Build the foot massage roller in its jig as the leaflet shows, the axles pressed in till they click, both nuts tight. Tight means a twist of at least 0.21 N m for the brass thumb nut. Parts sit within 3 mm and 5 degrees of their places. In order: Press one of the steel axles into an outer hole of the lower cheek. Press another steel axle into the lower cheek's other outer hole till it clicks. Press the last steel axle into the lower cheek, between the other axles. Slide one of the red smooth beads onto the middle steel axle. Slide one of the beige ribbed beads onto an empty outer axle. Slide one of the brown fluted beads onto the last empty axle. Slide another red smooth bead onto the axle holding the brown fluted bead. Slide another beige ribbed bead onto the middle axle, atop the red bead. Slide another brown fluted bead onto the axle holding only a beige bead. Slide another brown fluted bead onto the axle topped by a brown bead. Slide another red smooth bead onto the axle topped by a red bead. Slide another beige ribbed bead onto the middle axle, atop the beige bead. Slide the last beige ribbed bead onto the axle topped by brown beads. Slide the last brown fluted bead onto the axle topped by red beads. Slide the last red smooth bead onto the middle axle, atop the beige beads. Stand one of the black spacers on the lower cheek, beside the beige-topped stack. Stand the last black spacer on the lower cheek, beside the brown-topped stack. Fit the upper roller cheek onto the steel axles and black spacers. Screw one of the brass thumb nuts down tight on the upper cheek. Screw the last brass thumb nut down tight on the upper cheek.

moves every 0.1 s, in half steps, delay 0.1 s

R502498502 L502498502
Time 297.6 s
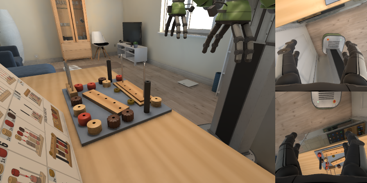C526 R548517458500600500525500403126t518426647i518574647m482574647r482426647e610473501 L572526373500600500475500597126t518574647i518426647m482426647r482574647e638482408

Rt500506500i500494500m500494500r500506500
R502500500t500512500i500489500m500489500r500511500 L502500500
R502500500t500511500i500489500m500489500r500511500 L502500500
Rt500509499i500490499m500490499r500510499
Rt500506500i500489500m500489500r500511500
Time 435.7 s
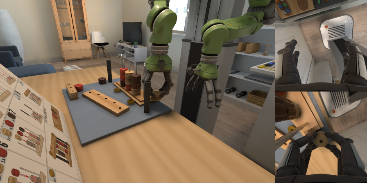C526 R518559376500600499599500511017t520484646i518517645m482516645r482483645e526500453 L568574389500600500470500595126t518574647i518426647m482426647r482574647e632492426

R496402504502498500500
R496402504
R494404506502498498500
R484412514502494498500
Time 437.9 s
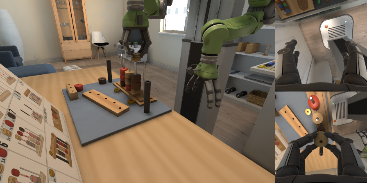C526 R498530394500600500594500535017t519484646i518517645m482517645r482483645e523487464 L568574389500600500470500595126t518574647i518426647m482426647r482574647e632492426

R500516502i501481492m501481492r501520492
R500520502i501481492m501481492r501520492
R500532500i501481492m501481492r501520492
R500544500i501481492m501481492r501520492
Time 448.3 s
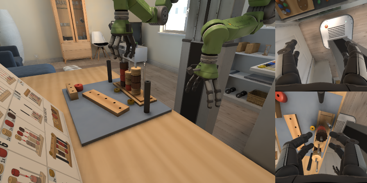C526 R482535417500600499569501572045t519469646i518530646m482530646r482470646e526494477 L568574389500600500470500595126t518574647i518426647m482426647r482574647e632492426

R462470495500472500500t500501500
R440508493502458500500
R424534491502448500500
R418548491500442500500
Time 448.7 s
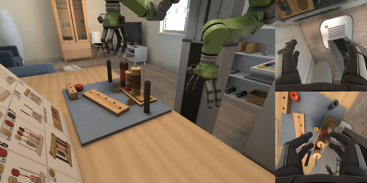C526 R470533415500600500544500590044t519470646i518530646m482530646r482470646e520489471 L568574389500600500470500595126t518574647i518426647m482426647r482574647e632492426

R416552491498442500500
R416552491498442502500
R416552491498440502500
R418552491498440502500
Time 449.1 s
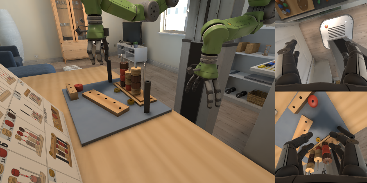C526 R451544413501600501500499600044t519470646i518530646m482530646r482470646e508490463 L568574389500600500470500595126t518574647i518426647m482426647r482574647e632492426

R418552491498440504500
R420552491498442504500
R430548491498450502500
R442542493498458502500
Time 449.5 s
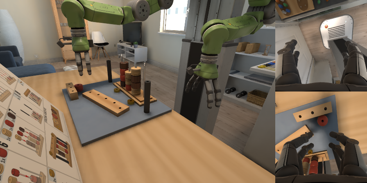C526 R434556411502600501459500591044t519470646i518530646m482530646r482470646e495489456 L568574389500600500470500595126t518574647i518426647m482426647r482574647e632492426

R460534495496472504500
R478526498496484504500
R492514500498492502500
hold
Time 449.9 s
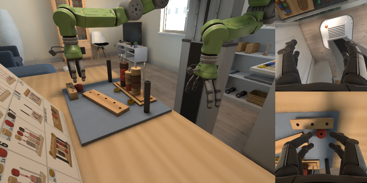C526 R428561410501600500446500584044t519470646i518530646m482530646r482470646e491488454 L568574389500600500470500595126t518574647i518426647m482426647r482574647e632492426

R500500500
R500500500500500502500
hold
hold
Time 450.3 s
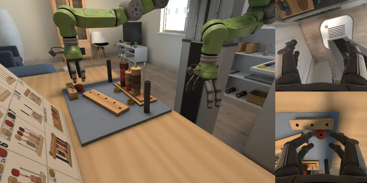C526 R428562410500600500445500584044t519470646i518530646m482530646r482470646e491488454 L568574389500600500470500595126t518574647i518426647m482426647r482574647e632492426

hold
hold
R504498502
hold
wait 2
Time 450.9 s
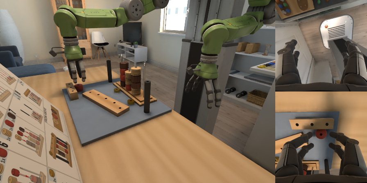C526 R428562411500600500445500584044t519470646i518530646m482530646r482470646e491489454 L568574389500600500470500595126t518574647i518426647m482426647r482574647e632492426

R502514500t500505500i500495500m500495500r500505500
R504532502t500511500i500490500m500490500r500511500
R504538502t500511500i500489500m500489500r500512500
R502534502t500501500i500496500m500496500r500504500
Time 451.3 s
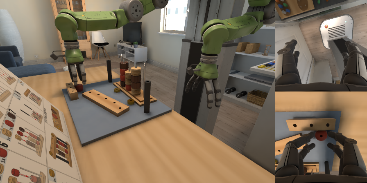C526 R429566411500600500445500584030t519478646i518524646m482524646r482476646e491490454 L568574389500600500470500595126t518574647i518426647m482426647r482574647e632492426

R502524500t500504498i500493498m500493498r500507498
R504518502t500506499i500492498m500492498r500508498
Rt500509498i500491498m500492498r500508498
Ri500490498m500493498r500507498
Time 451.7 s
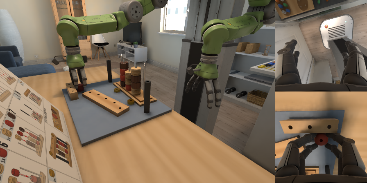C526 R429570410500600500445500584024t519481646i518521646m482517645r482483645e490491454 L568574389500600500470500595126t518574647i518426647m482426647r482574647e632492426

Rt500508498i500489497m500492498r500507498
Rt500509497i500487496m500491497r500508497
Rt500510496i500486495m500490496r500509496
Rt499511496i500485495m500489496r500510496
R500502502t499512496i500484495m500488496r500511496
Ri500482494m500487496r500512496
R502498502t500514495i500481493m500486495r500513495
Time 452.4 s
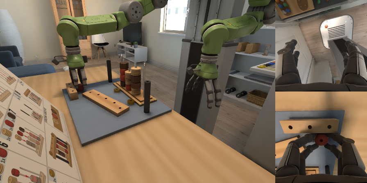C526 R429571410500600500445500584023t519481646i518520646m482516645r482485645e490491454 L568574389500600500470500595126t518574647i518426647m482426647r482574647e632492426

R506472502500504500500
R514444500500510500500m500487495
R542432497500526500500t499512495i500484494m500490496r500510496
R572434495500544498500t499514494i500481493m500488495r500512495
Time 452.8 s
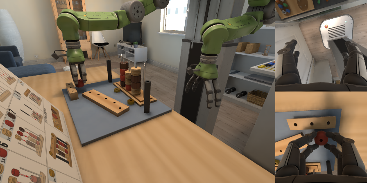C526 R431563410499600500450500587022t519481646i518520646m482515645r482486645e493491455 L568574389500600500470500595126t518574647i518426647m482426647r482574647e632492426

R588438493500554498500t499516494i500479492m500486494r500514495
R592442491502558498500t499516493i500478491m500484493r500515494
R592444491502560498500
R590444491500560498500
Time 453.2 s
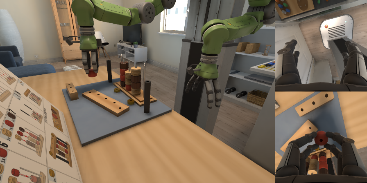C526 R450550409499600500489500599022t519482646i518520646m482515645r482486645e505492460 L568574389500600500470500595126t518574647i518426647m482426647r482574647e632492426

R590446493500558498500e546488523 Le500502500
R592446493502558498500
R592444493502560496500
R590446491500558496500
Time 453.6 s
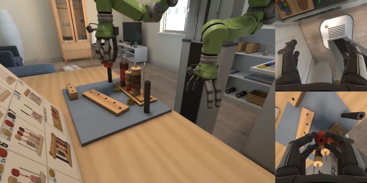C526 R470538407499600500533501594022t519482646i518520646m482515645r482486645e516490466 L568574389500600500470500595126t518574647i518426647m482426647r482574647e632492426

R584458491500554498500
R574472493500548498500
R556484495500536498500
R540496497502526496500
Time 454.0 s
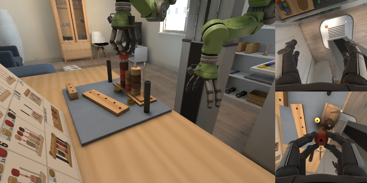C526 R487530406499600499566501575022t519482646i518520646m482515645r482486645e523489470 L568574389500600500470500595126t518574647i518426647m482426647r482574647e632492426

R522500498502514496500
R506500500t499513495i501481493m501489496r501510496
Rt499511496i501484495m501492497r501507498
Ri501484495m501492497r501507498
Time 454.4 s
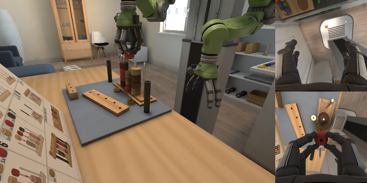C526 R491530405500600500572500569022t519482646i518520646m482515645r482486645e524490471 L568574389500600500470500595126t518574647i518426647m482426647r482574647e632492426

Ri501484494m501492497r501507497
Ri501484494m501491497r501507497
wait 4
R498502500
hold
Rt499512495i501484494m501491497r501507498
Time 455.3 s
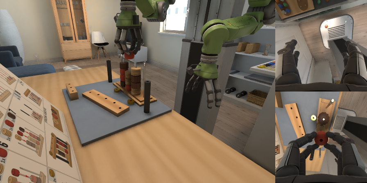C526 R490530405500600500572500569023t519481646i518520646m482515645r482486645e524490471 L568574389500600500470500595126t518574647i518426647m482426647r482574647e632492426

Ri501484494m501491497r501507498
Ri501484494m501491497r501507498
Ri501484494m501491497r501507497
R502500498i501484494m501491497r501507497
R502502496i501484494m501491497r501507497
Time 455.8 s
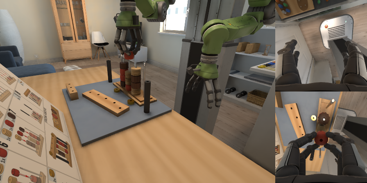C526 R490530405500600500572500569023t519481646i518520646m482515645r482485645e523490471 L568574389500600500470500595126t518574647i518426647m482426647r482574647e632492426

R502506498i501484494m501491497r501507498
R500508500i501484494m501491497r502507498
R500514500i502484494m502491497r502507498
R500520500i502484494m502491497r502507498
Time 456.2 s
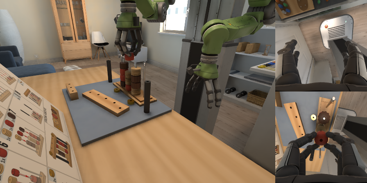C526 R491532404500600500572500569023t519481646i518520646m482515645r482485645e523491470 L568574389500600500470500595126t518574647i518426647m482426647r482574647e632492426

R500534500i502484494m502491497r502507498
R500548502i502484494m502491497r502507497e504520510
R500546500i502484494m502491497r502507497
R500536500t499514495i502481493m502489496r502509497
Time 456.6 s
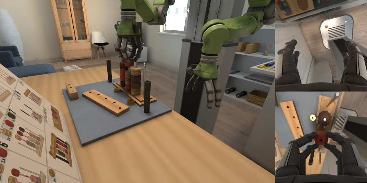C526 R491540405500600501572499569023t519481646i518520646m482515645r482485645e524495471 L568574389500600500470500595126t518574647i518426647m482426647r482574647e632493426

R500520502t499515494i502479492m502487495r502511496
R500506502498500502500t499512495i502484494m502492497r502507498
Ri502484494m502492497r502506498
Ri502484494m502492497r502507498
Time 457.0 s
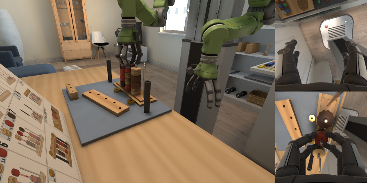C526 R491544404500600500572500569023t519481646i518520646m482515645r482486645e524497472 L568574389500600500470500595126t518574647i518426647m482426647r482574647e632493426

Rt499509497i501488496m501494498r501505498
Rt500503499i500496499m500498499r500502499
R500498500t500499500i500501500m500501500r500499500
Rt500499500i500501500m500501500r500499500
R500492500t500498500i500501500m500502500r500498500
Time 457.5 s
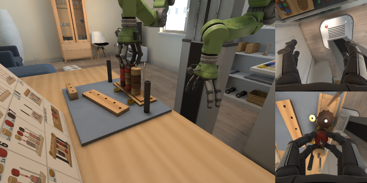C526 R491544404499600500572501569026t519480646i518522646m482516645r482484645e524497472 L568574389500600500470500595126t518574647i518426647m482426647r482574647e632493426

R502468500t500498500i500502500m500502500r500497500
R504446494t500497500i500503500m500503500r500496500
R514446470
R525456446t500499500i500501500m500504500r500496500
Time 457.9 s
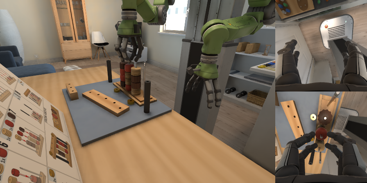C526 R491536403499600499572501569032t519477646i518524646m482519645r482481645e524494471 L568574389500600500470500595126t518574647i518426647m482426647r482574647e632493426

R533470428500498498500t499500500i500499500m500504501r500496501
R537482418t499500500i500499500m500504501
R539490415500498500500r500498501
R541498415500496500500r500498500
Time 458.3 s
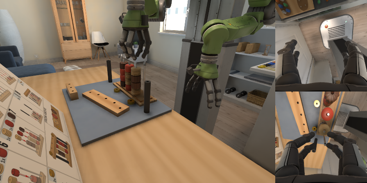C526 R499530387500600500572500570032t519476647i518524646m482523646r482477646e521489459 L568574389500600500470501595126t518574647i518426647m482426647r482574647e633493426

R541510417
R539520421r500499500
R533526430496498500500
R527528444
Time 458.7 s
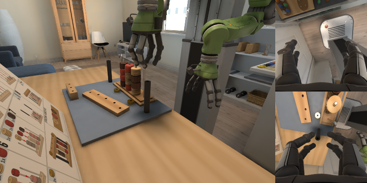C526 R509534367500600501570499571032t518476647i518524646m482524646r482476646e522488440 L568574389500600500470500595126t518574647i518426647m482426647r482574647e633493426

R518528464
R510524478
R504514492
hold
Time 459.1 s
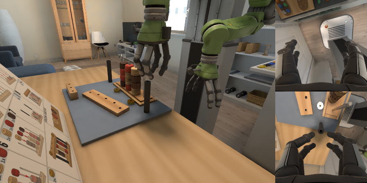C526 R512539361500600501570500572032t518476647i518524646m482524646r482475646e522489436 L568574389500600500470500595126t518574647i518426647m482426647r482574647e633493426

hold
hold
hold
hold
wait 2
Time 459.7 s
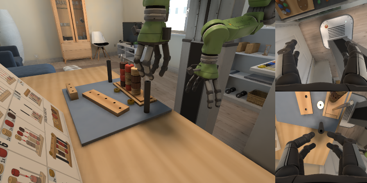C526 R512539361500600500570500572032t518476647i518524646m482524646r482475646e522490436 L568574389500600500470500595126t518574647i518426647m482426647r482574647e632493426

hold
R500518504t500501500i500499500m500499500r500501500
R500544502t500504499i500495499m500495499r500505499
R500572502t500502500i500499500m500498500r500502500
R500590502t500501500i500499500m500498500r500502500
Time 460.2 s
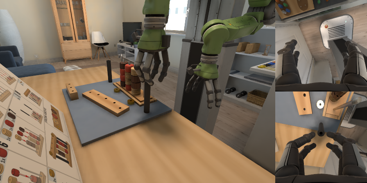C526 R512546361500600500570500572028t519478646i518522646m482521646r482478646e522492436 L568574389500600500470500595126t518574647i518426647m482426647r482574647e632493426

R500594502t500504499i500494499m500494499r500506499
R500588502t500501500i500500501m500499500r500501500
R500564502t500504499i500495499m500495499r500505499
R500540502t500499501i500501501m500502501r500498501
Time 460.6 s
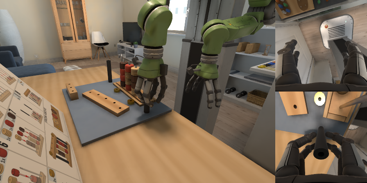C526 R512565361500600501570500572023t519480646i518520646m482518646r482481646e522497437 L568574389500600500470500595126t518574647i518426647m482426647r482574647e633493426

R500526504
R500518502i500502501m500503501
R500510502
hold
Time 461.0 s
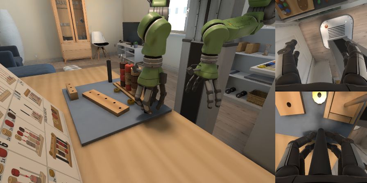C526 R512570361500600500570500572024t519480647i518520647m482520647r482480647e522499437 L568574389500600500470500595126t518574647i518426647m482426647r482574647e632493426

hold
hold
Rt500505500i500495500m500495500r500505500
hold
Rt500505500i500495500m500495500r500505500
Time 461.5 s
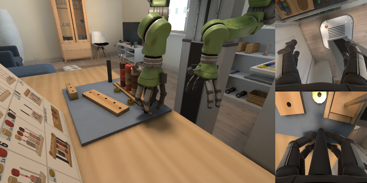C526 R512570361500600499570501572019t519483647i518518647m482517647r482483647e522499437 L568574389500600500470500595126t518574647i518426647m482426647r482574647e632493426

Rt500502499i500497499m500498499r500502499
Rt500505498i500492497m500494498r500506498
Rt500508497i500487495m500490496r500510496
Rt500510496i500486494m500490495r500511495
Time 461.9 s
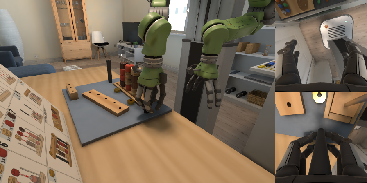C526 R512570361500600499570501572017t519484647i518517647m482512645r482487645e522499437 L568574389500600500470500595126t518574647i518426647m482426647r482574647e632493426

Rt500511496i500485494m500492497r500508497
hold
hold
R500472502
R500438504
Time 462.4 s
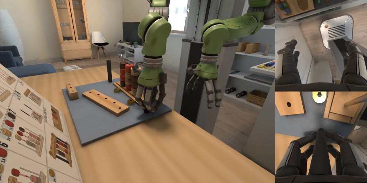C526 R512571361500600499570501572016t518484646i518516646m482506643r482493643e522499437 L568574389500600500470500595126t518574647i518426647m482426647r482574647e632493426

R500412504
R498400510
R498396526
R495400542
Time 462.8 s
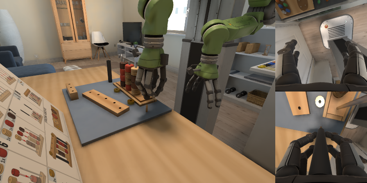C526 R511553362500600499570501572016t519484647i518516647m482506643r482493643e523496439 L568574389500600500470500595126t518574647i518426647m482426647r482574647e632493426

R495406552e500466530 Le500500498
R495410556504502500500
R493424558
R493442554e501460540 Le502500500
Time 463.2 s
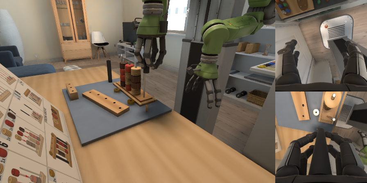C526 R510530373499600499570502571016t519484647i518516647m482506643r482493643e523489448 L568574389500600500470500595126t518574647i518426647m482426647r482574647e632492427

R495472546
R496498536
R498506522502502498500
hold
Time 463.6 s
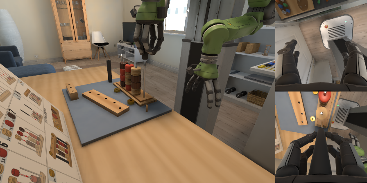C526 R509526382500600499571501571016t519484647i518516647m482506643r482493643e524486455 L568574389500600500470500595126t518574647i518426647m482426647r482574647e632493427

R500500502502500500500
R500500500
hold
hold
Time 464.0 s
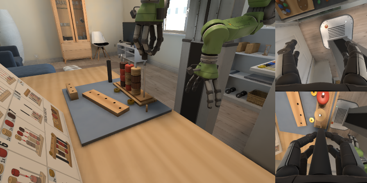C526 R509526383500600500571500570016t519484647i518516647m482506643r482493643e523486455 L568574389500600500470500595126t518574647i518426647m482426647r482574647e632493426

hold
R500502502
R500506500
R500510500
R500512500
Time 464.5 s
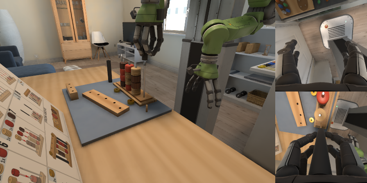C526 R510527383500600500571500571016t519484647i518516647m482506643r482493643e523486455 L568574389500600500470500595126t518574647i518426647m482426647r482574647e632493426

R500510500
R500510500
R500510502
R500510502
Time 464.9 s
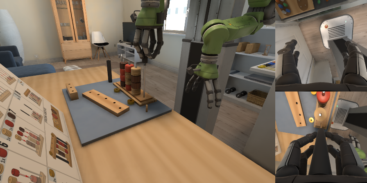C526 R510529382500600500571500570016t519484647i518516647m482506643r482493643e524488455 L568574389500600500470500595126t518574647i518426647m482426647r482574647e632493426

R498512502
R498510502
R500510502
R500508502
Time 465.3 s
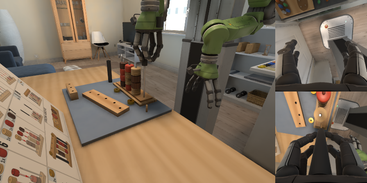C526 R509532382500600500571500571016t519484647i518516647m482506643r482493643e524490455 L568574389500600500470500595126t518574647i518426647m482426647r482574647e632493426

R500504502
hold
hold
hold
R500524500
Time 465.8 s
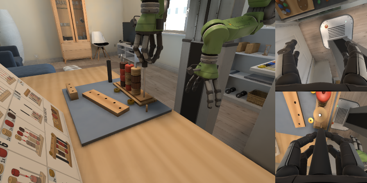C526 R510533382500600500571500571016t519484647i518516647m482506643r482493643e524490455 L568574389500600500470500595126t518574647i518426647m482426647r482574647e632493426

R500550502
R500562502
R500566500
R500568502498500500500
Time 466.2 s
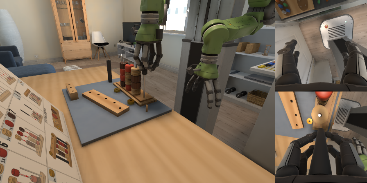C526 R510544382500600501571499571016t519484647i518516647m482506643r482493643e524497456 L568574389500600500470500595126t518574647i518426647m482426647r482574647e633493426

R500564502
R500552502
R500538502
R500520502
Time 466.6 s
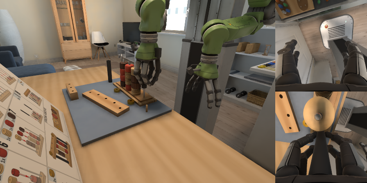C526 R510556382500600500571500571016t519484647i518516647m482506643r482493643e524500457 L568574389500600500470500595126t518574647i518426647m482426647r482574647e633493426

hold
hold
Rt500508497i500489496m500497499r500503499
Rt500503499i500496499m500499500r500501500
R498498500t500499500i500501500m500501500r500499500
